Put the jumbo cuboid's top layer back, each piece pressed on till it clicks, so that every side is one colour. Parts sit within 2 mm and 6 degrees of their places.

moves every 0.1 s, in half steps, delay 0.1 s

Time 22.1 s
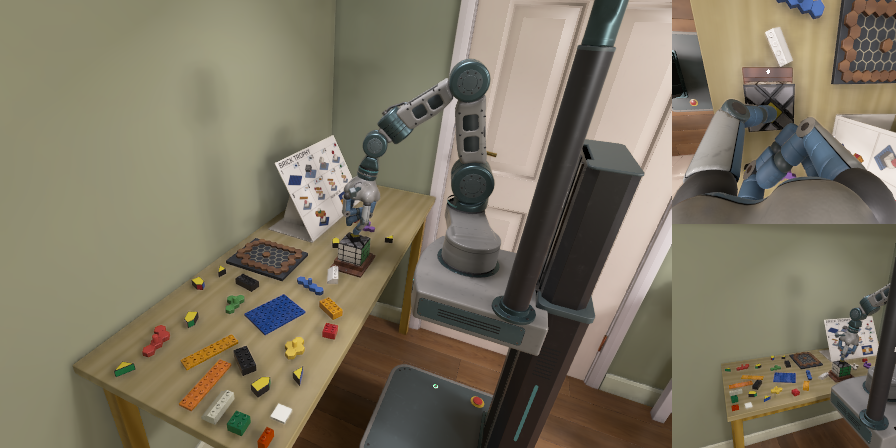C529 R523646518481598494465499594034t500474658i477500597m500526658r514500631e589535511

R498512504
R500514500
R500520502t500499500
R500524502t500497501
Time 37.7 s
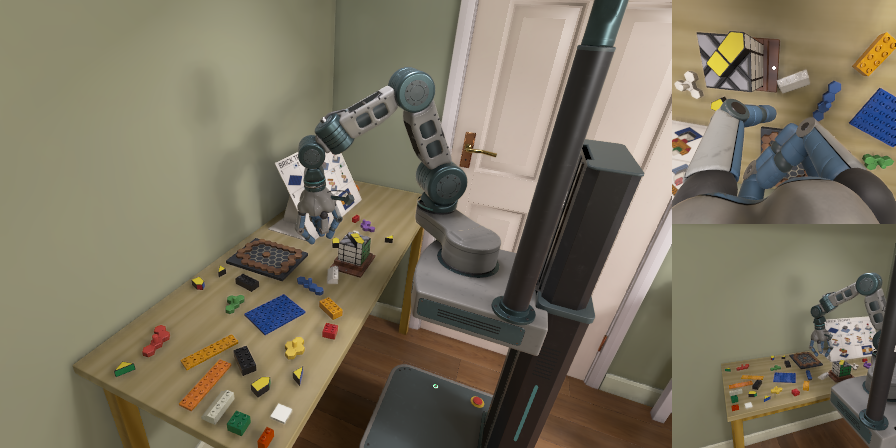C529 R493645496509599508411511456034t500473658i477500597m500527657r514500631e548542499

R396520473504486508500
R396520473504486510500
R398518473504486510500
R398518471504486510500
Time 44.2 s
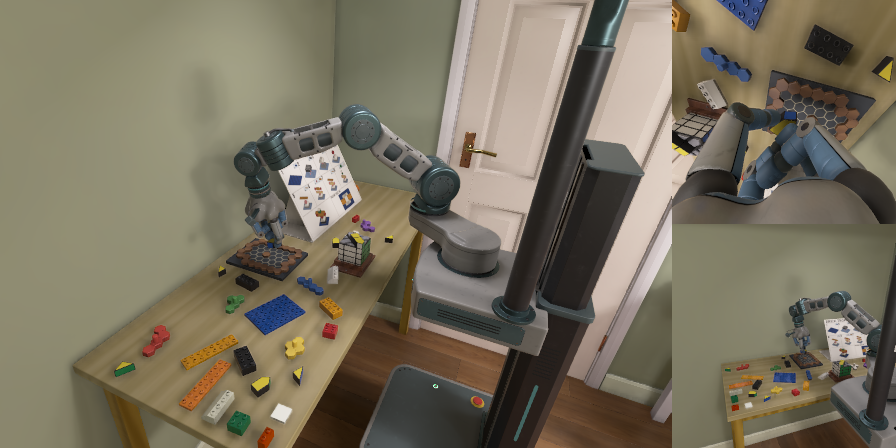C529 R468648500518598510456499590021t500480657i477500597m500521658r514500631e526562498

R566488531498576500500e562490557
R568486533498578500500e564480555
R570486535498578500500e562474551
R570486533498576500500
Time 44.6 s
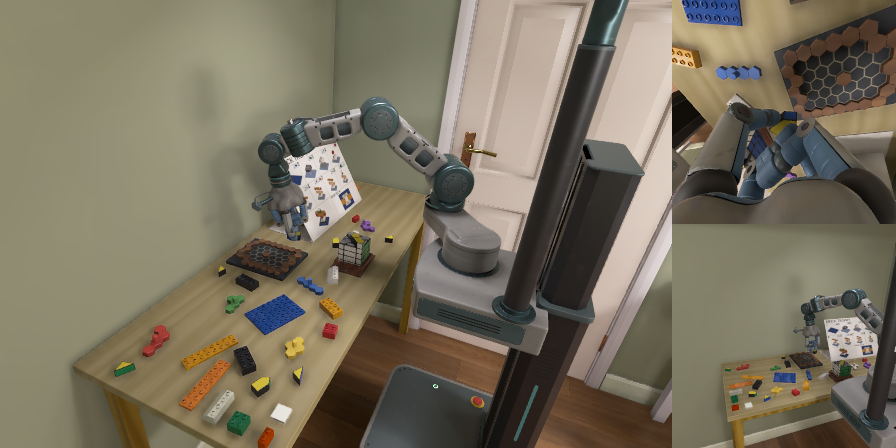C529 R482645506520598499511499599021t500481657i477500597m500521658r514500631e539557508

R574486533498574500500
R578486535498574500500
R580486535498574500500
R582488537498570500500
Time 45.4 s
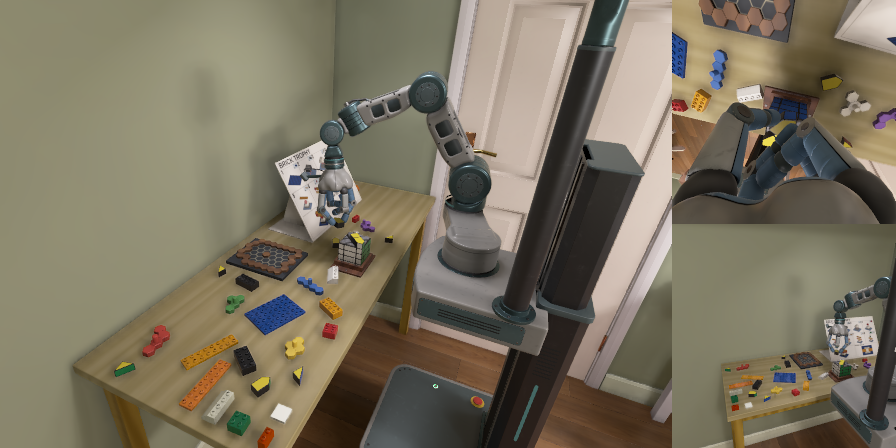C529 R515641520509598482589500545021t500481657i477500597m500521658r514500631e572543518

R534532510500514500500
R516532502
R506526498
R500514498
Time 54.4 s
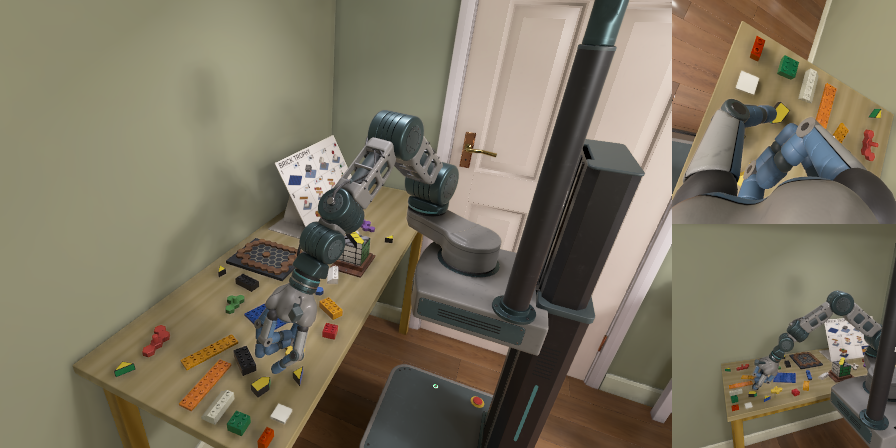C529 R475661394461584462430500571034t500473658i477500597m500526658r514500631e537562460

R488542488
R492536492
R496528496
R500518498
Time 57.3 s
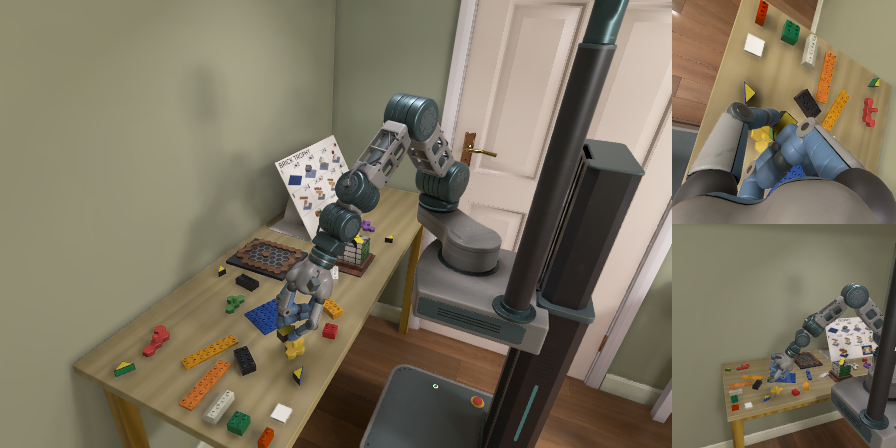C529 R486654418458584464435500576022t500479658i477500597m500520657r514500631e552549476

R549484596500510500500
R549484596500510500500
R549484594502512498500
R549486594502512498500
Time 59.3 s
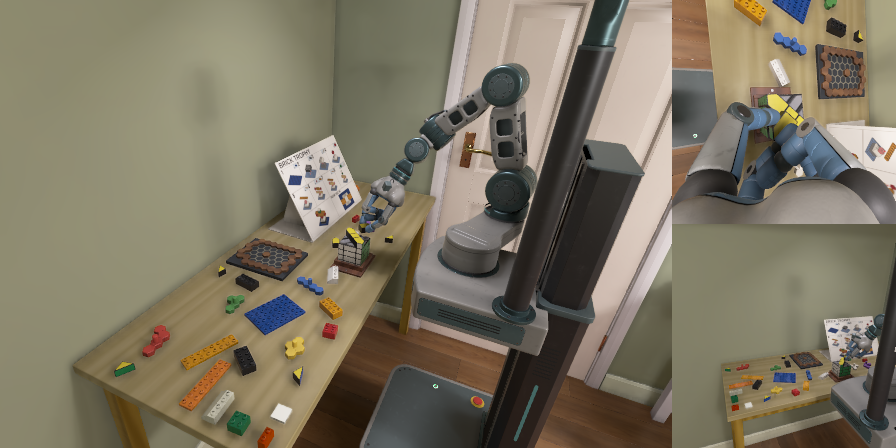C529 R534643515449583480465500593022t500479658i477500597m500520657r514500631e611537507

R502532510
R498526502
hold
R500504500
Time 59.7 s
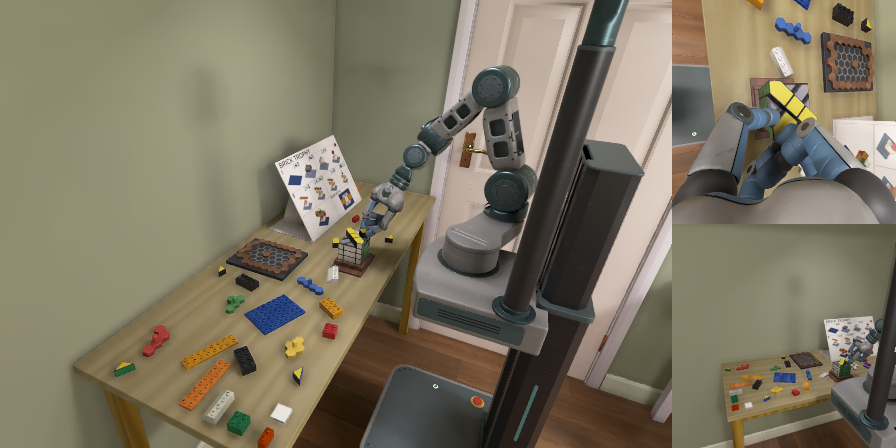C529 R534648516449584480465501594022t500479658i477500597m500520657r514500631e607538510

hold
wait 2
R496502498498498500500
R492504498498496500500
R492504500
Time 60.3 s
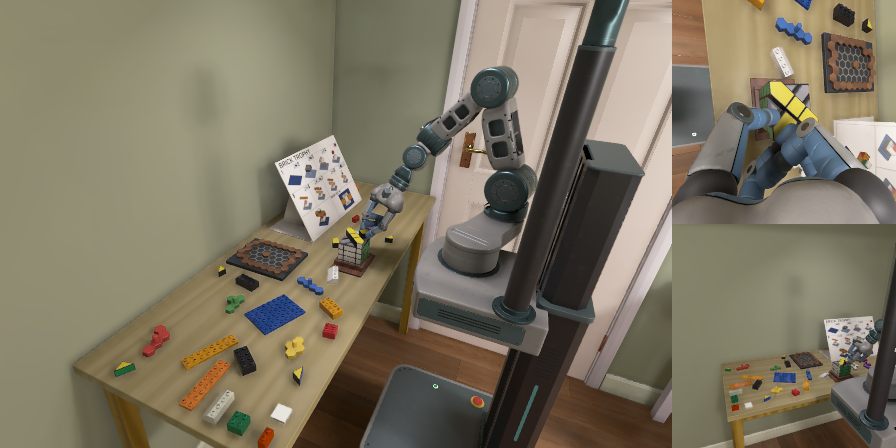C529 R533649516450584479464501593022t500479658i477500597m500520657r514500631e606539511

R494502498
R496502498
R498504500
R500504500
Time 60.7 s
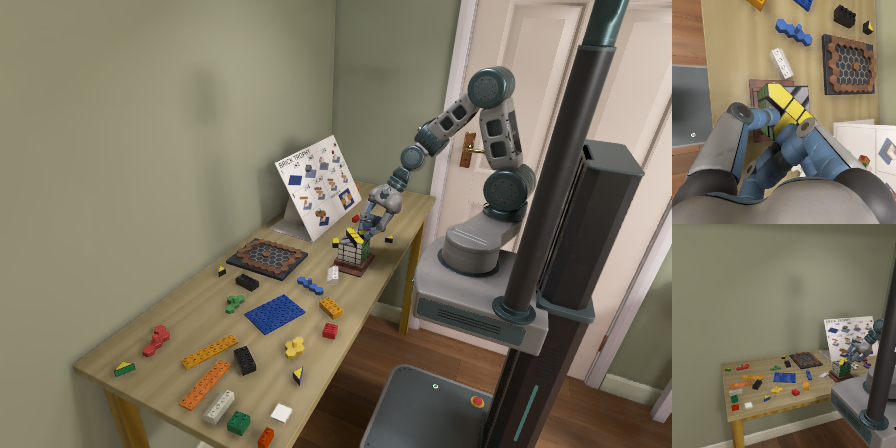C529 R533649516450584479463501593022t500479658i477500597m500520657r514500631e605539511

R500504500
R500504500
R500506500
hold
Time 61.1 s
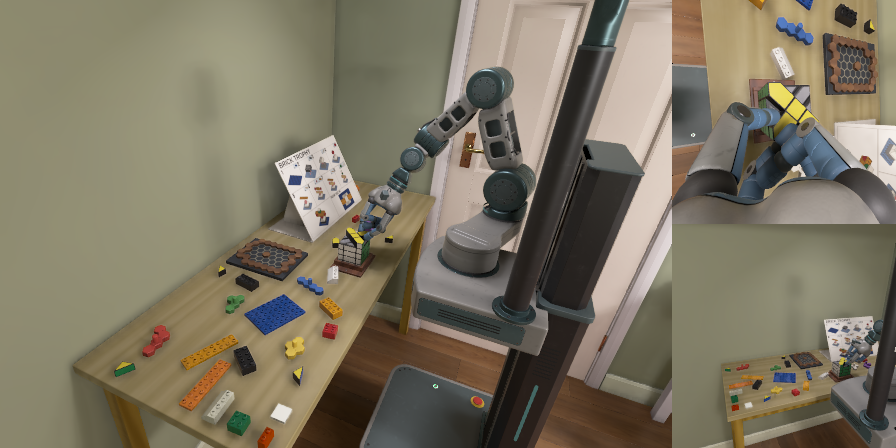C529 R533650516450584479463501593022t500479658i477500597m500520657r514500631e604539512

hold
hold
Rt500489500m500507499
Rt500489498
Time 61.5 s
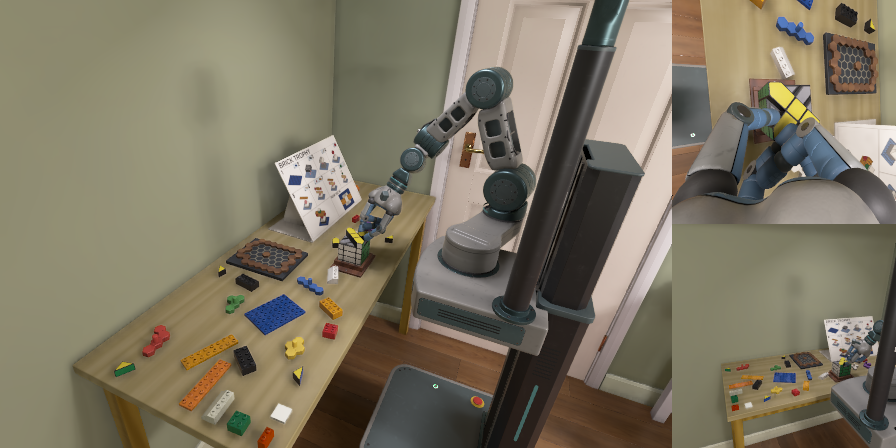C529 R533651516450584479463501593022t500479658i477500597m500520657r514500631e604539512

Rt500491497
Rt500498500m500505501
Rt500503501m500502501
Rt500504502m500500501
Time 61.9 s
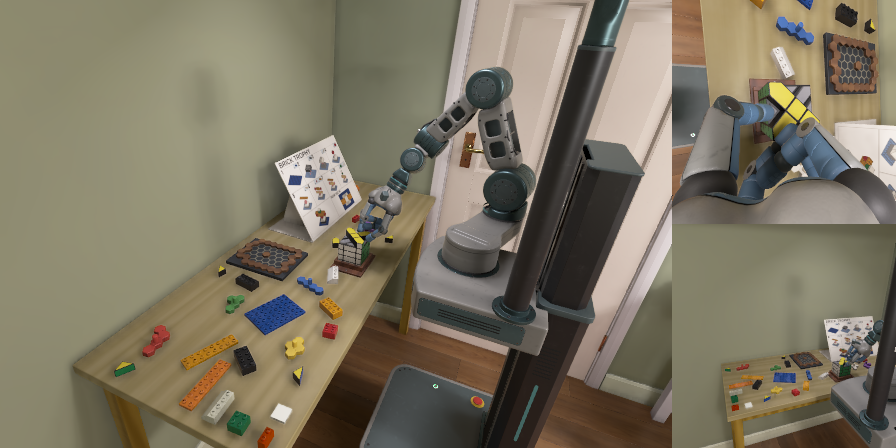C529 R533651516450584479463501593038t500470657i477500597m500527657r514500631e604539512

hold
hold
Rt500501500
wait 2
R500488500498500500500
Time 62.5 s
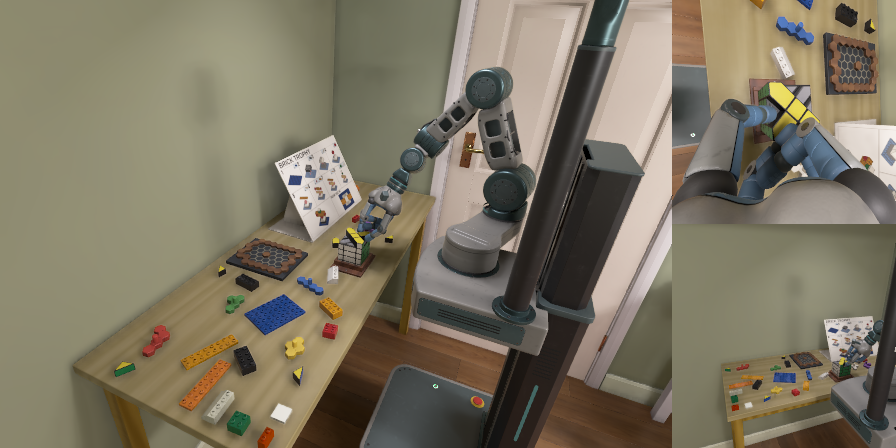C529 R533651516450584479463501593034t500473657i477500597m500526657r514500631e604539512

R498476504494500498500
R492476516492500496500
R486486526490500496500
R486498528490500496500
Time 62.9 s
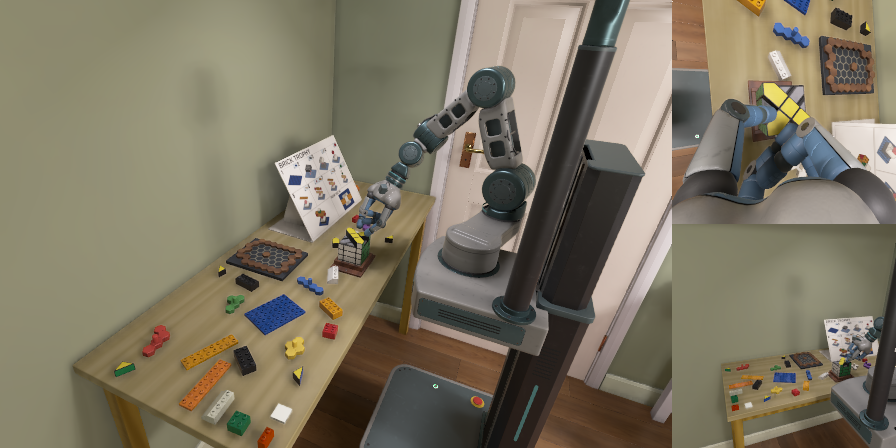C529 R532647518451584476464506593034t500473657i477500597m500526657r514500631e605539512

R488508524492500498500
R492512514
R496512504
R498512500
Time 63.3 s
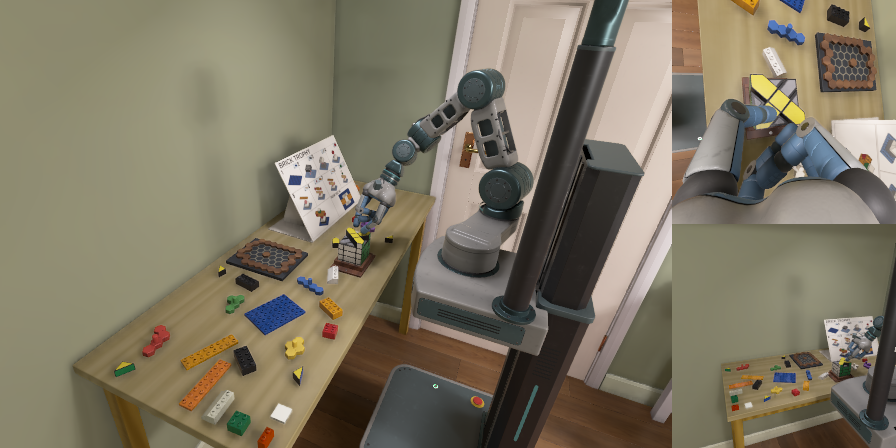C529 R530648522452583471463511592034t500474657i477500597m500526657r514500631e601541518

R498518500
R498522502t500499501
R498524502t500498503
hold
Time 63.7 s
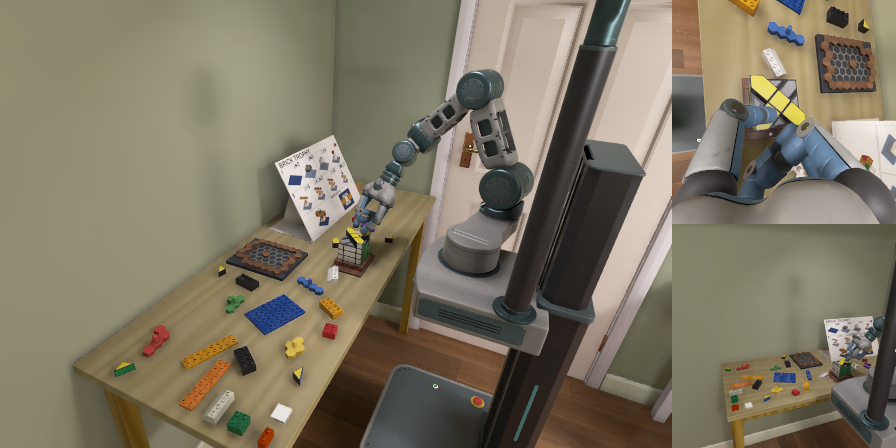C529 R529648521452582470463512592033t500475656i477500597m500526657r514500631e600542519

R498524500t500497504
Rt500496504
Rt500495504
Rt500493504
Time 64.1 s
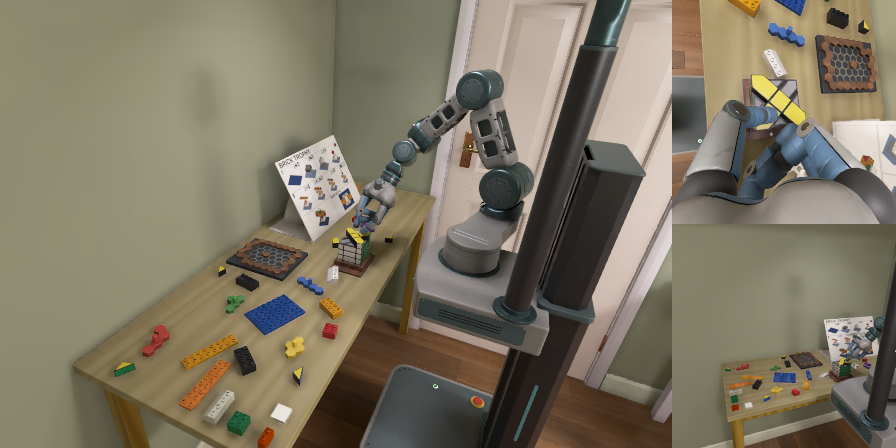C529 R530648522452582469463513592032t500475658i477500597m500526657r514500631e600542520

R496520500t500492503
R496508500t500491503
R492496502508494496500t500491501
R484484506510484492500t500494500
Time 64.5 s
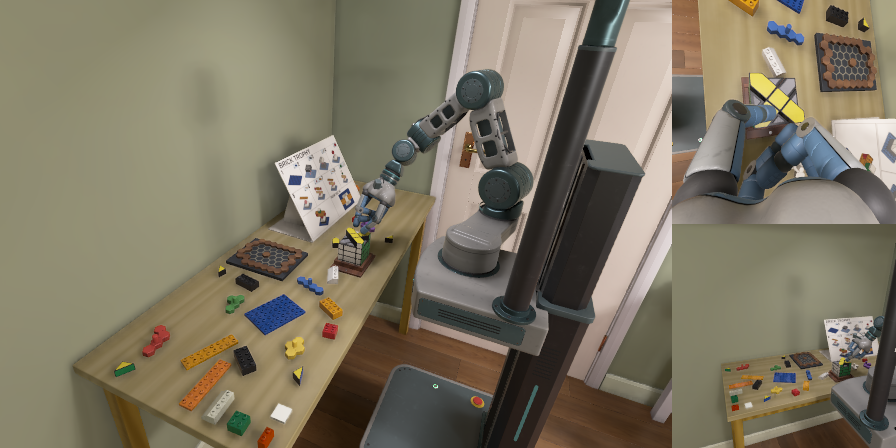C529 R529648522454583470462512592039t500469660i477500597m500526657r514500631e600542519

R474484518514468486500t500500497
R466500528520450478500t500506498e442512520
R462516530526440474500t500506499e424520519
R464522526530436474500t500505500e418524511
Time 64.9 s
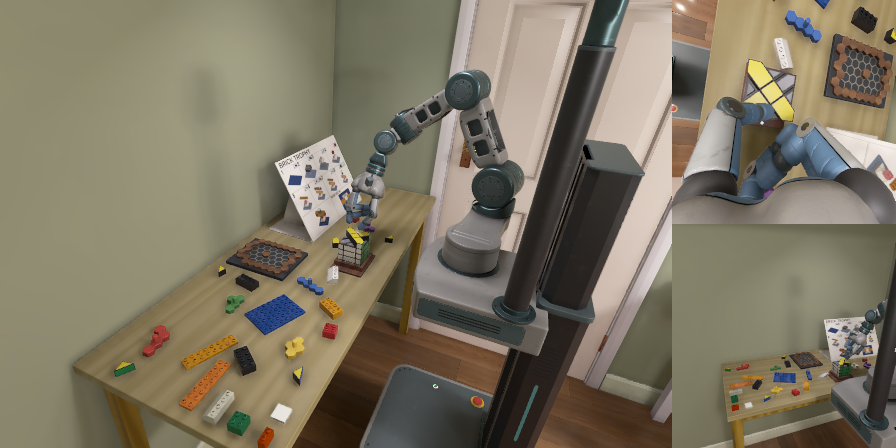C529 R523647527476592470436508576036t500471658i477500597m500526657r514500631e589544522

R468522522534436476500
R470522518536436480500
R472524516538436484500
R474524516538438490500
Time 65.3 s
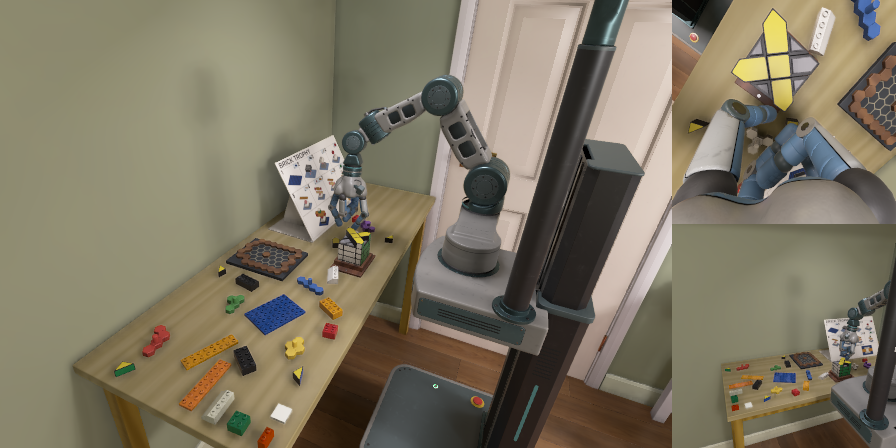C529 R518652531497599485411504546034t500474658i477500597m500526657r514500631e577547521

R478524516536444494500
R480524516534452496500
R482522514528460500500
R484520512522466500500
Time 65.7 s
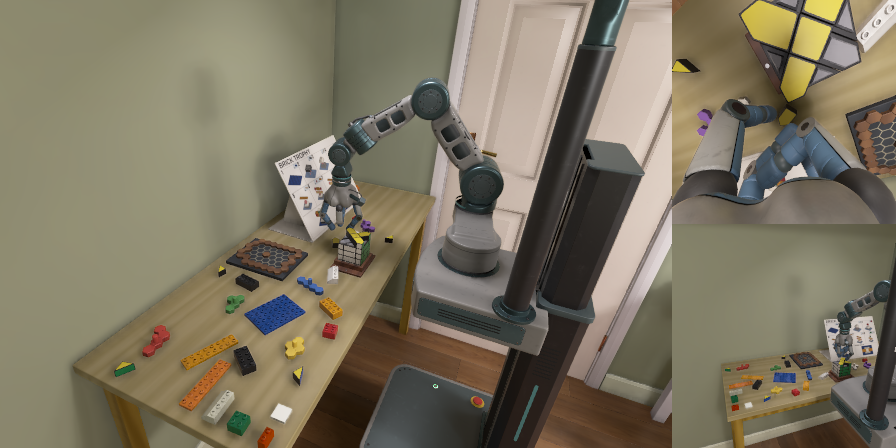C529 R513657535502600509400501509034t500474658i477500597m500526657r514500631e568548515

R488516512518476502500
R490512510512484502500
R496508506506490500500
hold
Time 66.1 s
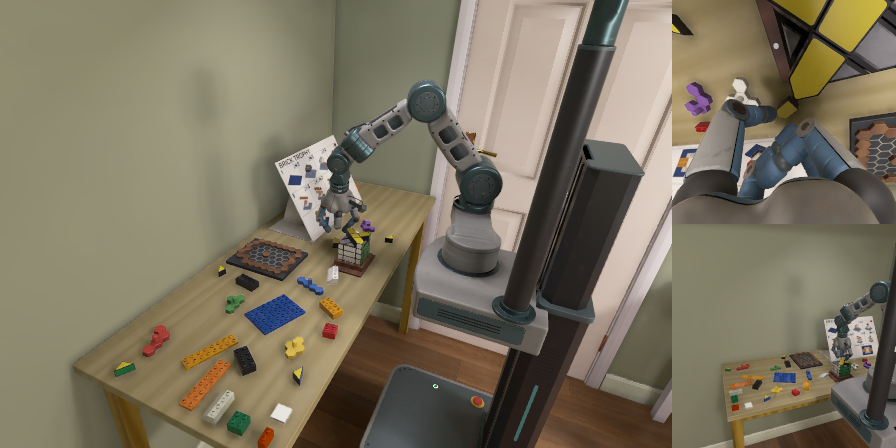C529 R511660538499598520400500493034t500474658i477500597m500526657r514500631e565549513

hold
R500500500
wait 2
R500508502
R500518502
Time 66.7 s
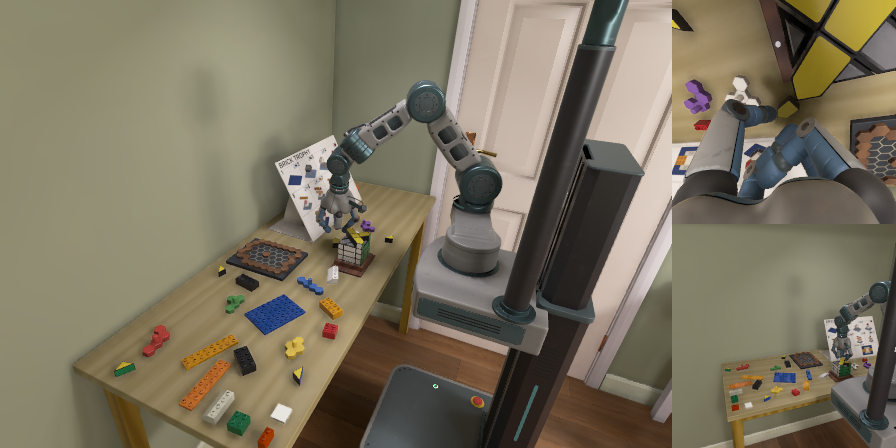C529 R511660538499598520400500492034t500474658i477500597m500526657r514500631e564550513

R500530504
R500538504502500502500
R500538502
R500530500
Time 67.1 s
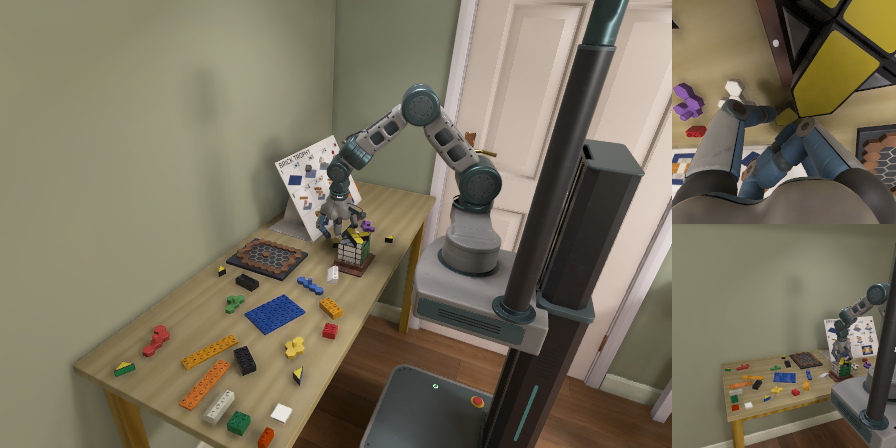C529 R511668539498598521400500492034t500474658i477500597m500526657r514500631e561553513

R500522500
R498514500e496514500
R500508500
hold
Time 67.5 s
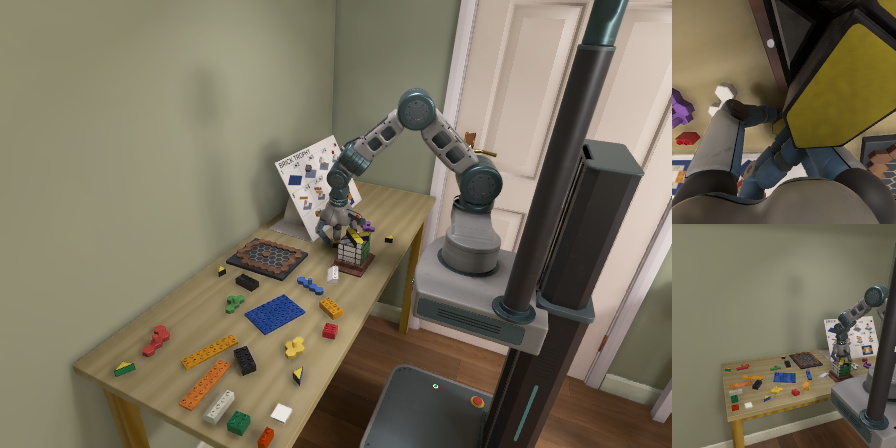C529 R511671539498598521400500492034t500474658i477500597m500526657r514500631e560555513

hold
hold
Rt500506500m500494500
hold
hold
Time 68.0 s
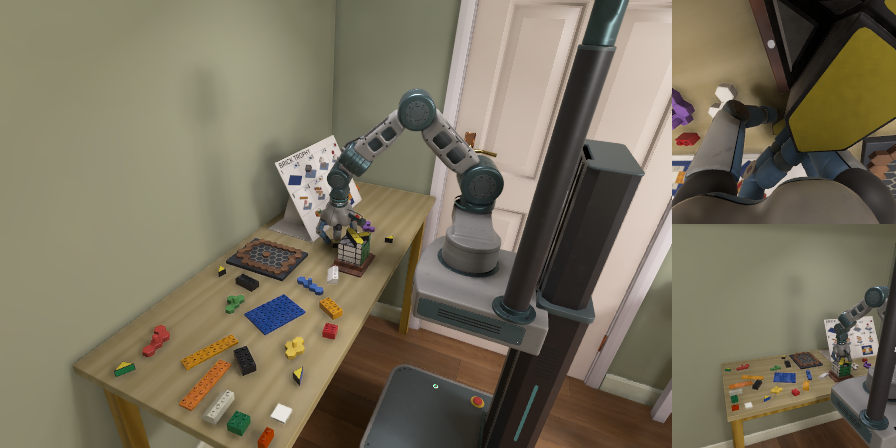C529 R511671539498598521400500492026t500478658i477500597m500523657r514500631e560555513

hold
Rt500502499m500498500
Rt500503499m500496500
Rt500504498m500495499
Rm500494499
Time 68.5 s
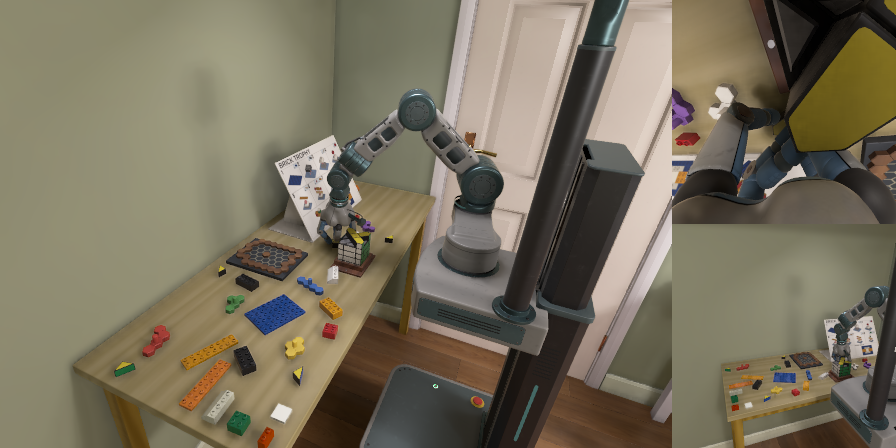C529 R511671539498598521400500492023t500479658i477500597m500521658r514500631e560555513

Rt500504498m500494498
Rm500493497
R500500500
hold
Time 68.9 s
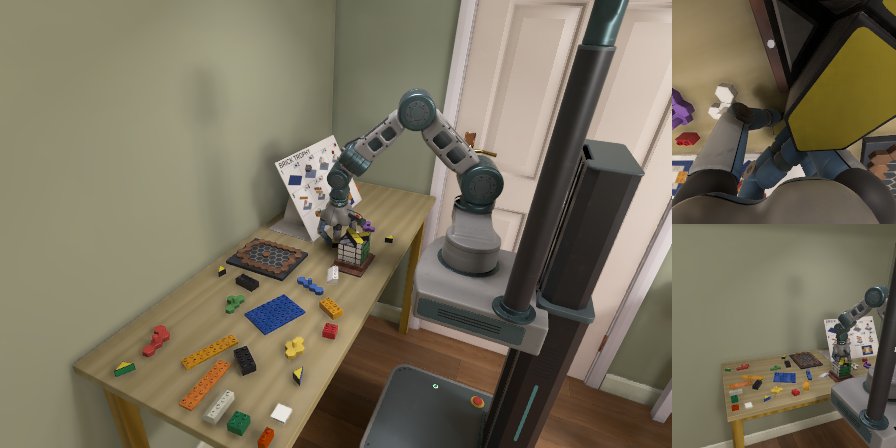C529 R511671539498598521400500492021t500480657i477500597m500520658r514500631e560555513

hold
R500488500
R500474500
R500456498500490500500
R502444496500476500500
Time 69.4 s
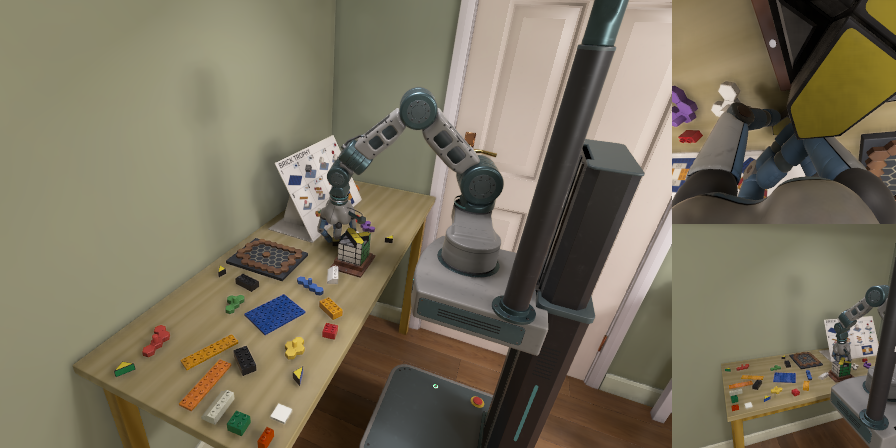C529 R511667539498598521400500491021t500480657i477500597m500520658r514500631e562552513

R502436492500456500500
R504438486500440500500
R506446480500430498500
R506452476500428498500
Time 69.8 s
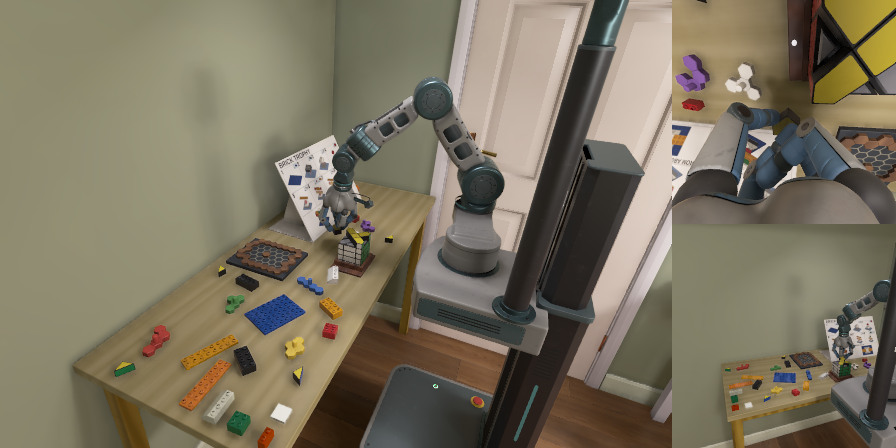C529 R511656537491598520407499463021t500480657i477500597m500520658r514500631e570546512

R504460470500426500500
R506466466500426500500
R506470464500426500500e538490494
R506474462500428500500e536492494
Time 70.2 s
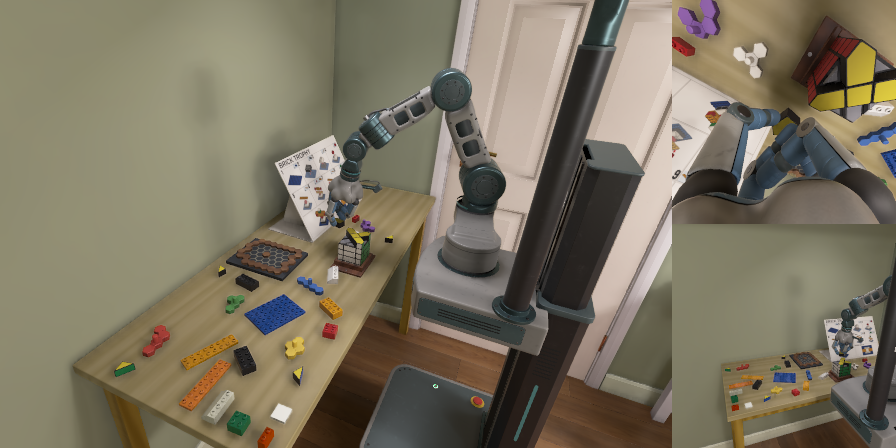C529 R512646530482598512445500417021t500480657i477500597m500520658r514500631e582540510

R508478458498428500500e530492496
R506482454498426500500
R506486454500430500500
R508488452500434500500
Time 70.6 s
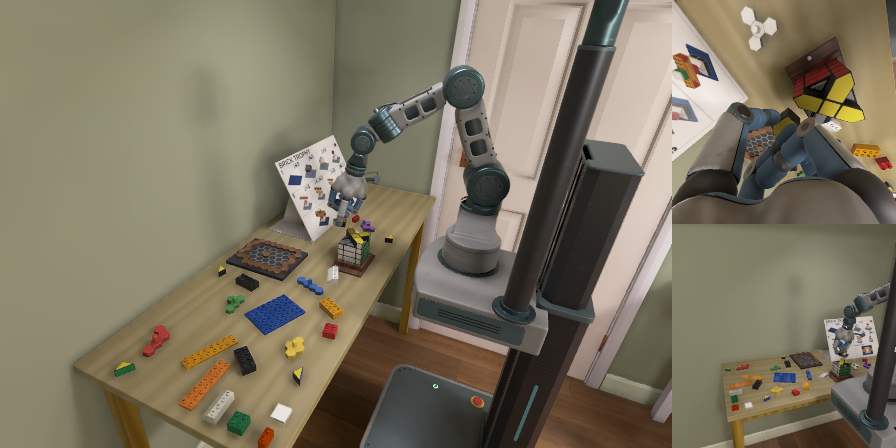C529 R513642520478598501495500400021t500480657i477500597m500520658r514500631e588538509

R508498450500442498500
R508508454500454500500
R508524470498474500500
R508532486498490500500
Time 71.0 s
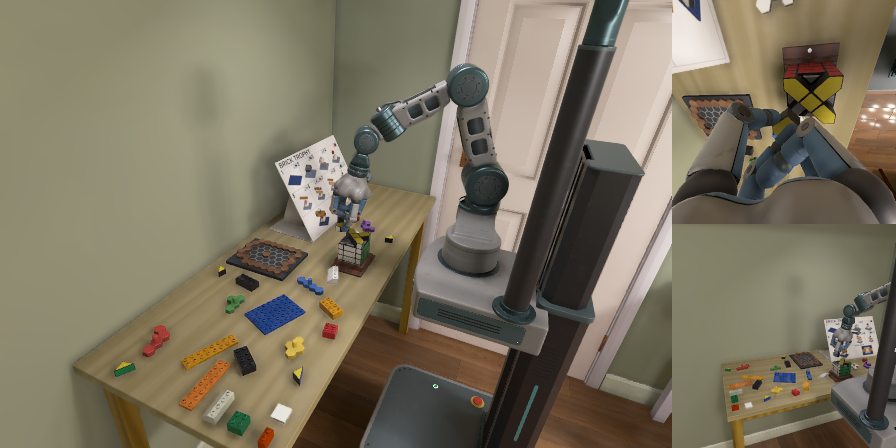C529 R515642510480598493533500406021t500480657i477500597m500520658r514500631e588538509

R506530496
R504522500
hold
hold
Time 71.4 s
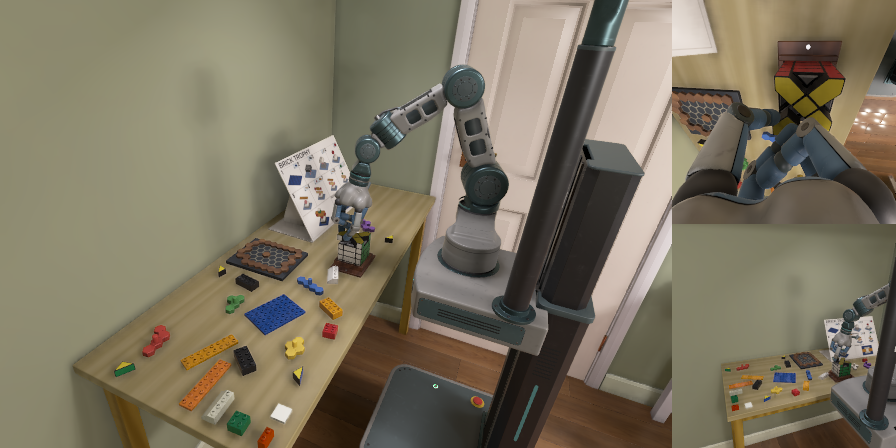C529 R517648509480598492535499406021t500480657i477500597m500520658r514500631e585539509

hold
hold
R500502502496498498500
R502504504492496496500
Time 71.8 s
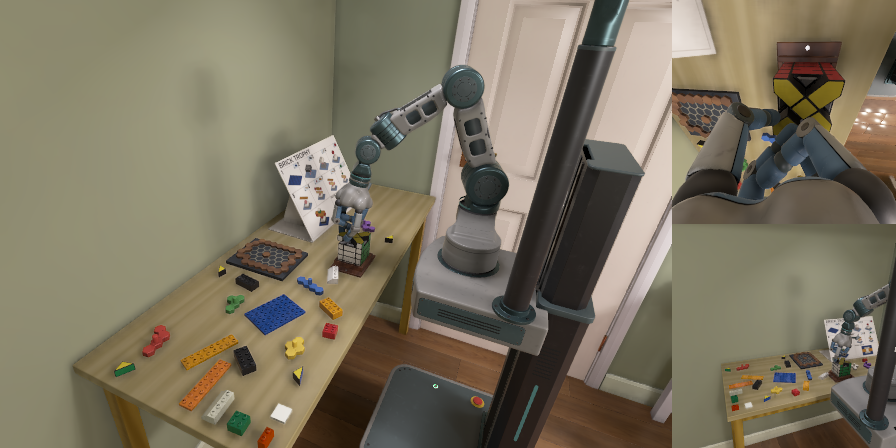C529 R517648510481598491535498406021t500480657i477500597m500520658r514500631e585539509

R504504504494498496500
R504504502
hold
R500504500
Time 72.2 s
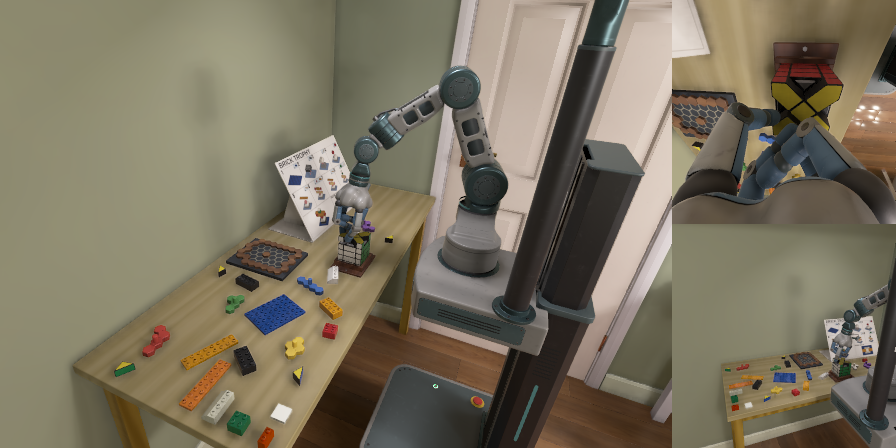C529 R517649510483598488536495407021t500480657i477500597m500520658r514500631e584540510

R500504500
R500504498
R500504500
R500506500
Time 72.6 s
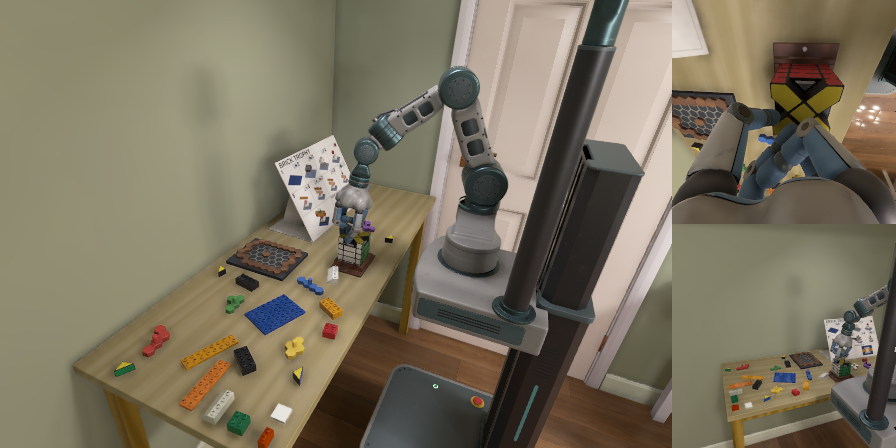C529 R517650510483598488536495407021t500480657i477500597m500520658r514500631e584540510

hold
hold
hold
Rt500489500m500507500
Rt500489498m500507499
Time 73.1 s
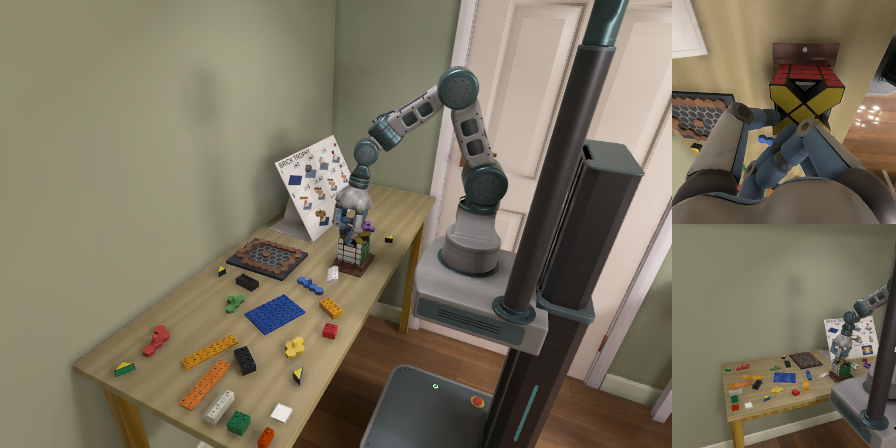C529 R517650510483598488536495407023t500479657i477500597m500521658r514500631e583540510

Rt500490497
Rt500497500m500504500
Rt500502502m500501500
Rt500504502
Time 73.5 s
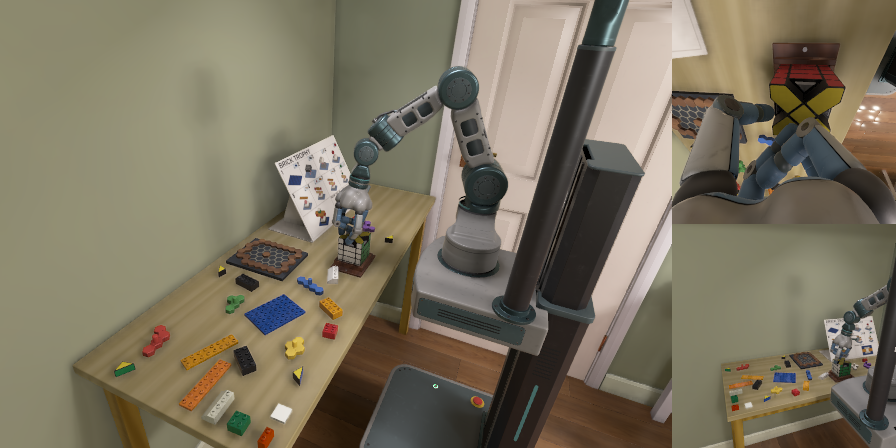C529 R517650510483598488536495407038t500470656i477500597m500527657r514500631e583540510

Rt500504501
hold
hold
hold
R500490500504500502500
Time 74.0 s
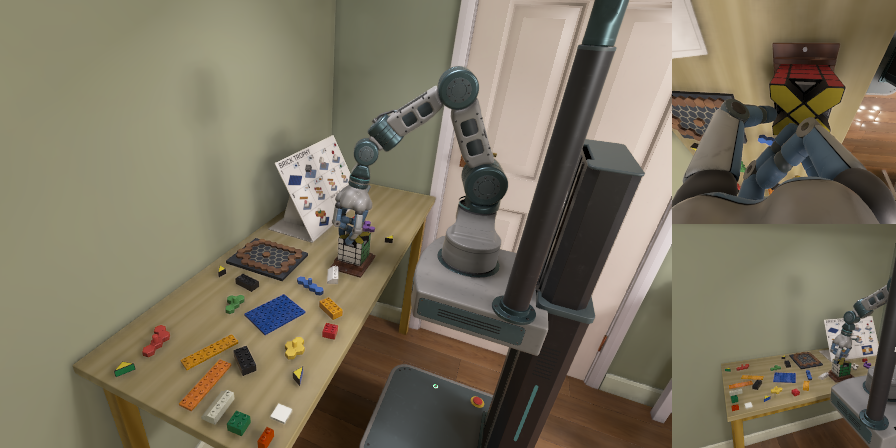C529 R517650510483598488536495407034t500474657i477500597m500527657r514500631e583540510

R502480498506500502500
R506478490512500504500
R510484482516500506500
R512492476516500506500
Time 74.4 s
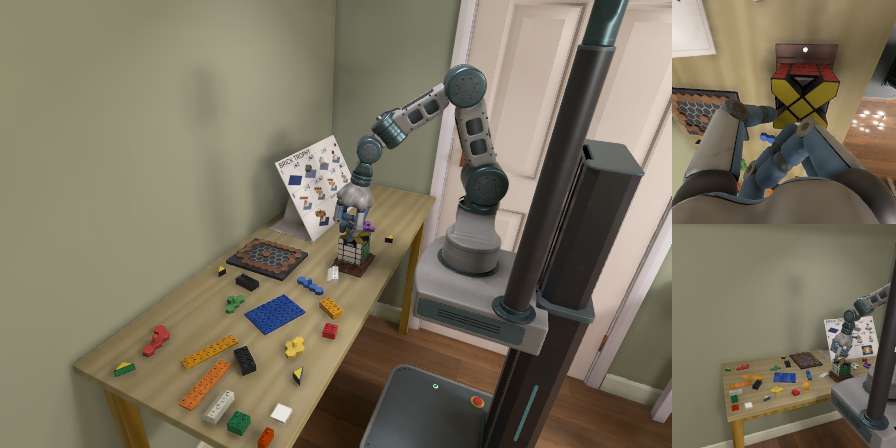C529 R518646508479598496536504407034t500474657i477500597m500527657r514500631e588538507

R512498476516500504500
R510506480512500504500
R508510484508500504500
R506512492
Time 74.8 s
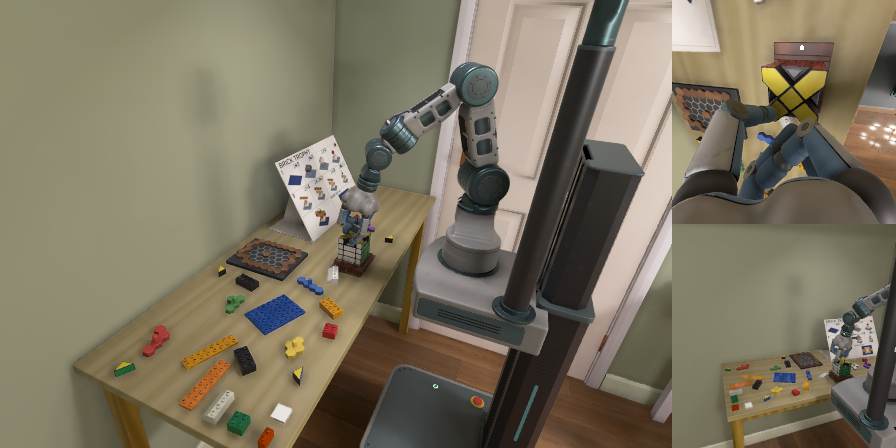C529 R521647504476597505536513407034t500474657i477500597m500527657r514500631e591537504

R504512498502500500500
R500514500
R502518500t500499501
R504522498t500498502e490510496
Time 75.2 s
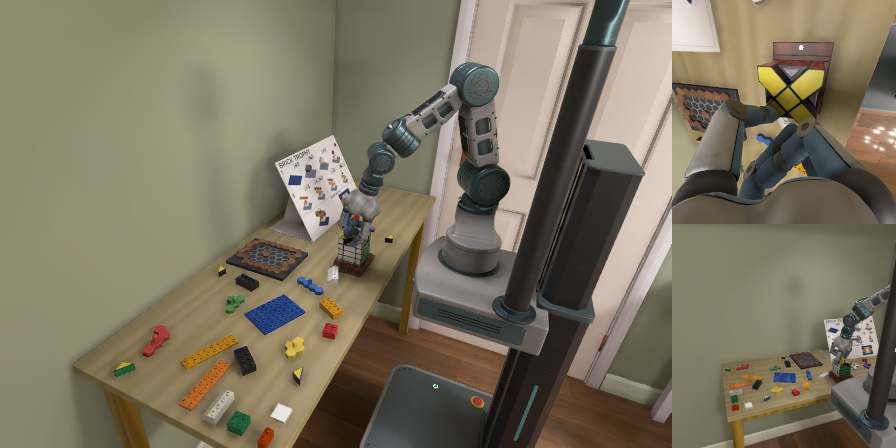C529 R521648504475596506535515408033t500475656i477500597m500527657r514500631e590537503

R504524498t500497503
R504524498t500495504
Rt500494505
Rt500493505
